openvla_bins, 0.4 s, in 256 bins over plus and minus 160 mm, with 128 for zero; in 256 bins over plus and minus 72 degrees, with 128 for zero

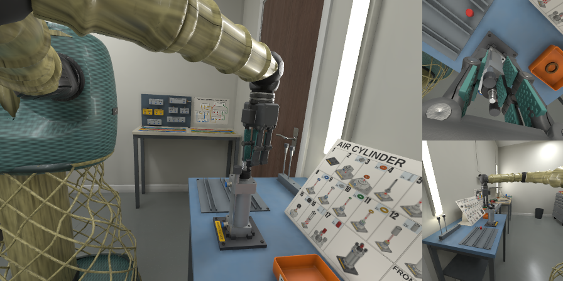R 122 44 536, -6 97 22, 48 22 -85, 26. Base. Camera 376, 6 -97 -22

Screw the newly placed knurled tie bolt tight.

119 126 134 133 48 110 59 128 128 128
